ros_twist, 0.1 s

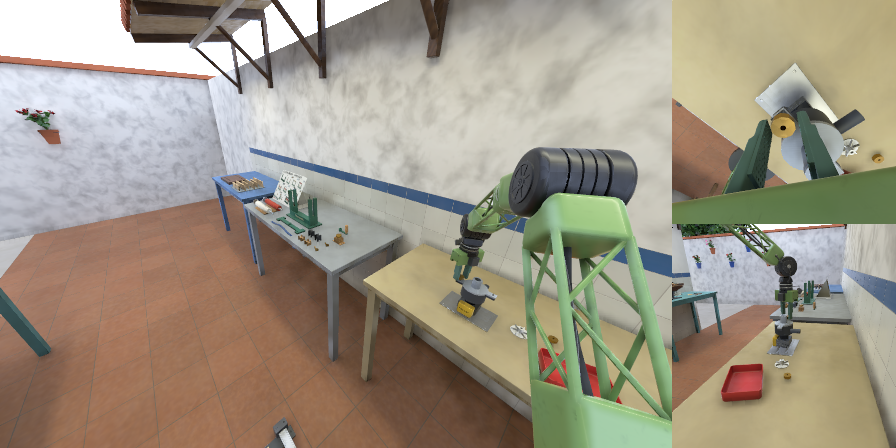R 923 241 129, 0 0 -100, 74 -67 0, 34. Base. Camera 16 247 740, 74 51 -43, 57 -82 0

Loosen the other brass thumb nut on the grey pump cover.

twist: {linear: {x: 0.000, y: 0.000, z: 0.000}, angular: {x: 0.00, y: 0.00, z: 0.00}}
gripper: {position: 0.023}
cmd_vel: {linear: {x: 0.000, y: 0.000}, angular: {z: 0.00}}
